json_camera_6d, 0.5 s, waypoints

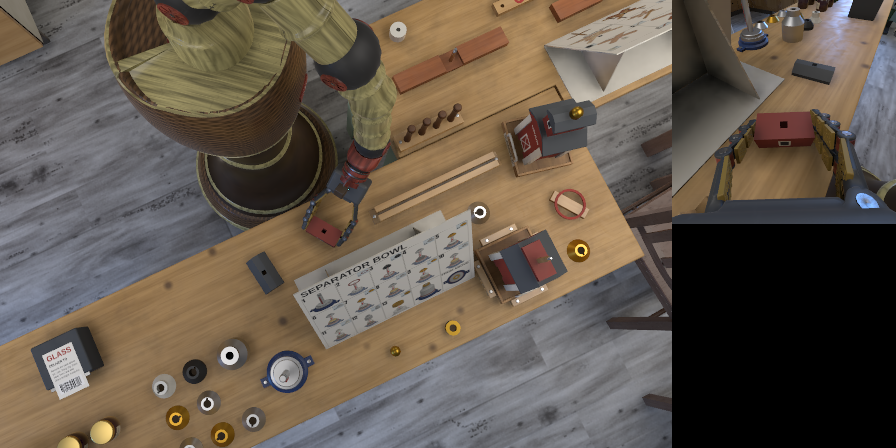R -29 16 1488, -40 75 53, -86 -50 5, 83. Base. Camera 1511, 0 -12 -99
{"arm": {"position": [-0.029, 0.016, 1.488], "rotation": [-0.304, 0.434, -0.848, -0.864, -0.502, 0.053], "gripper": 0.083}, "base": [0.000, 0.000, 0.000]}

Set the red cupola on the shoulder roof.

{"arm": {"position": [0.051, -0.030, 1.345], "rotation": [0.020, 0.693, -0.720, -1.000, 0.022, -0.007], "gripper": 0.074}, "base": [0.000, 0.000, 0.000]}
